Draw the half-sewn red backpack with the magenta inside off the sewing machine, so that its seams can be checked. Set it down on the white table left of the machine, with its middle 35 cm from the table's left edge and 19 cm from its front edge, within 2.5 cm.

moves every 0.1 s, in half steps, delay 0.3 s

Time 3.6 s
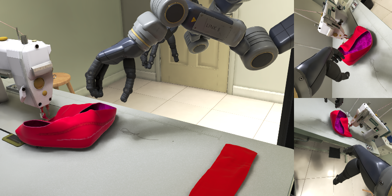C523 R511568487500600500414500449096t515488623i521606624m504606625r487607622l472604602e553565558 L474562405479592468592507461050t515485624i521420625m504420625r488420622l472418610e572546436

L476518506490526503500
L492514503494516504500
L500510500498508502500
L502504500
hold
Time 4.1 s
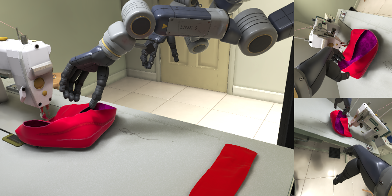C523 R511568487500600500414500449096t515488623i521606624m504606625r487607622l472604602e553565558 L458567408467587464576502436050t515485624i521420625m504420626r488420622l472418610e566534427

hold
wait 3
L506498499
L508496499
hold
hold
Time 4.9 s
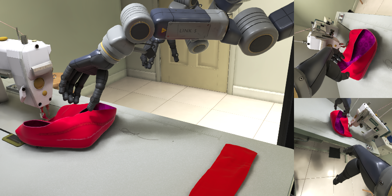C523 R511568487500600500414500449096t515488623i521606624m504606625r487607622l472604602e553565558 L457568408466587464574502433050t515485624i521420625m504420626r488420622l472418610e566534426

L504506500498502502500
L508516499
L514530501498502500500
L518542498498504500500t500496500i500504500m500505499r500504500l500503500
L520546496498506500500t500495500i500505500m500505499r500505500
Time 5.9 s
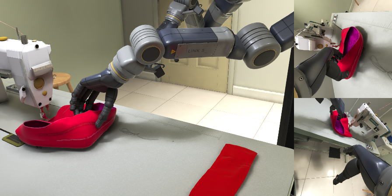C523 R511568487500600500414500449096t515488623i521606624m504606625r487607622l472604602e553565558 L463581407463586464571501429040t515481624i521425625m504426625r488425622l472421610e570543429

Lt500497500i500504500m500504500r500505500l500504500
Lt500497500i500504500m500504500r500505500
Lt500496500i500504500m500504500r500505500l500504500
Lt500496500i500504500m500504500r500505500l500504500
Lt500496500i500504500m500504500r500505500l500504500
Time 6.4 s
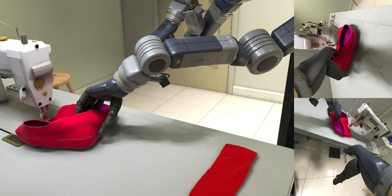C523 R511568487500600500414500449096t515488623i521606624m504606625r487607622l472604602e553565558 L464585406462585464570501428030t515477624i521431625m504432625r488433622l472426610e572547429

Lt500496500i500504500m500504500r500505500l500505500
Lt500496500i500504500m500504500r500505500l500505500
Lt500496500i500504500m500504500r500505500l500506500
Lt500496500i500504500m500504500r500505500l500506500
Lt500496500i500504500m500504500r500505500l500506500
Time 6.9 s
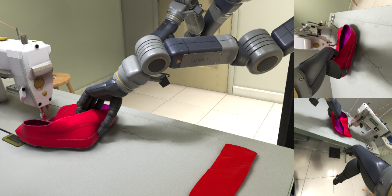C523 R511568487500600500414500449096t515488623i521606624m504606625r487607622l472604602e553565558 L464585406462585464570501428019t515471624i521437625m504438625r488441622l472432610e572547429

Lt500495500i500505500m500505500r500505500l501506500
L504498500t500495500i500505500m500505500r500506500l501507500
L508496497t500495500i500505500m500505500r500506500l500507499
L511492493t500494500i500505500m500505500l500506499
L519486486t500494500i500505500m500505500l500506500
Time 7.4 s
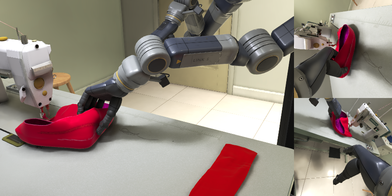C523 R511568487500600500414500449096t515488623i521606624m504606625r487607622l472604602e553565558 L464585406462585464570501428007t515466625i521444625m504445625r488448622l472441610e572547429

L527482482t500493499i500506499m500505500l500505500
L536478475t500492499i500506498
L543476468t500491499i500505499m500501500
L553476461t502478492i499512495m500505497
L561478457t504463481i497521490m501510494
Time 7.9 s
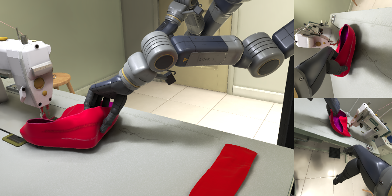C523 R511568487500600500414500449096t515488623i521606624m504606625r487607622l472604602e553565558 L469582402462585464570501428000t515462626i521448626m504451626r488453622l472450609e573550430

L566486452t506455473i496526487m501513492e516522497
L568494450500500498500e516520495
L566504452e519524490
L562514455e521526488
L553522461e519522490
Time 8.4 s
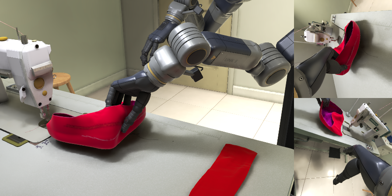C523 R511568487500600500414500449096t515488623i521606624m504606625r487607622l472604602e553565558 L484577391462585464569501428000t516460625i522449626m505452625r488453622l472451609e578557430

L541524468
L530526477
L521524486
L511518493
L506510496
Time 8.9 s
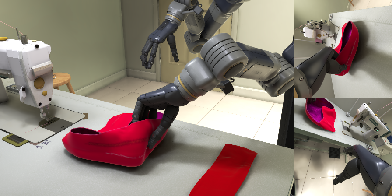C523 R511568487500600500414500449096t515488623i521606624m504606625r487607622l472604602e553565558 L498582380462585464569500428000t515459625i522449626m505452625r488453622l472451609e584563428

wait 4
L502500500
L500500500
hold
hold
hold
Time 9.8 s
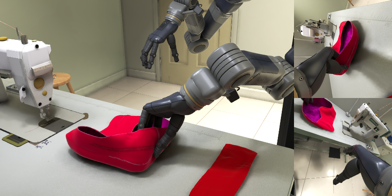C523 R511568487500600500414500449096t515488623i521606624m504606625r487607622l472604602e553565558 L500585379462585464570500428000t515459625i522449626m505452625r488453622l472451609e586565427

L497500494
L493500491
L491500489
L493498489
L495498492
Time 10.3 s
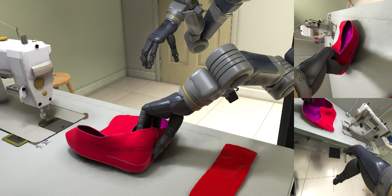C523 R511568487500600500414500449096t515488623i521606624m504606625r487607622l472604602e553565558 L499586378462585464570500428000t515459625i522449626m505452625r488453622l472451609e585565427

hold
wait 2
Lt505459477i496524488m500511494r500499500l500499500
Lt503476488i498509496m499501497r499492501l499493501
Lt500502497i499492499m499488500r499484501l499483501
Lt500515499i499485500m500483500r500482501l500481501
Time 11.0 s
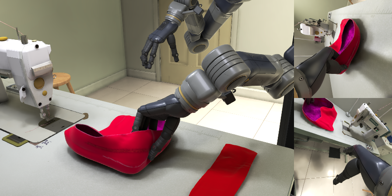C523 R511568487500600500414500449096t515488623i521606624m504606625r487607622l472604602e553565558 L498586377462585464569500428000t515459625i522449626m505452625r488453622l472451609e584563425

Lt500519500i499482500m500484500r501489499l501487500
Lt500517501i500487499m500488500r501492499l501494499
Lt500506500i500495499m500494500r500495499l501497499
Lm500498501
L502496502t500504500i500496500m500494500r500493500l500493500
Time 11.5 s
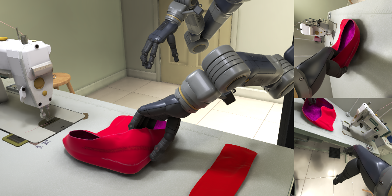C523 R511568487500600500414500449096t515488623i521606624m504606625r487607622l472604602e553565558 L498586377462585464569500428018t515470624i521436626m504437625r487436623l472432610e584564425

L501488506t500513500i500487500m500486500r500488500l500485500
L497474508t500521500i500479500m500482500r500480500l500482500
L493452513t500526501i500475501m500478501r500481501l500480497
L495434510t500525499i500478500m500475500r500474500l501484494
L500420502l500486493e472466498
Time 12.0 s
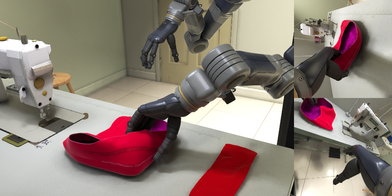C523 R511568487500600500414500449096t515488623i521606624m504606625r487607622l472604602e553565558 L498585377462585464570500428039t515480624i521426625m504426625r487426622l472424610e584563425

L505414494i500493498m500489499r500487499e469462493
L511418487i500497499r500496499l499494497e473462486
L515432483l499495497
L511454485l499496498
L507474491
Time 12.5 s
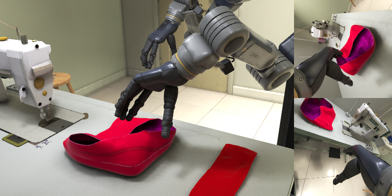C523 R511568487500600500414500449096t515488623i521606624m504606625r487607622l472604602e553565558 L496567379462585464569500428096t515511623i521396625m504395625r487394622l473400605e578556425

hold
L504496498
hold
hold
hold
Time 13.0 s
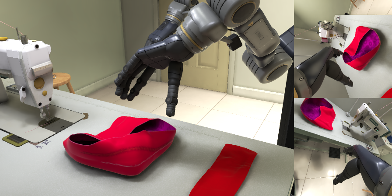C523 R511568487500600500414500449096t515488623i521606624m504606625r487607622l472604602e553565558 L498556376462585464569500428096t515512623i521395624m504394625r487393622l472396602e574551422

hold
hold
hold
hold
hold
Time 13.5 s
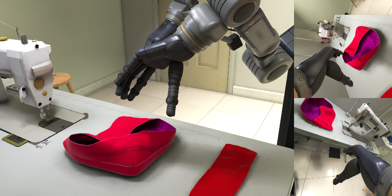C523 R511568487500600500414500449096t515488623i521606624m504606625r487607622l472604602e553565558 L499556376462585464570500428096t515512623i521395624m504394625r487393622l472396602e574551422

hold
hold
hold
hold
hold
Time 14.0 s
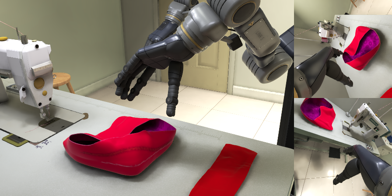C523 R511568487500600500414500449096t515488623i521606624m504606625r487607622l472604602e553565558 L499556376462585464570500428096t515512623i521395624m504394625r487393622l472396602e574551422

done
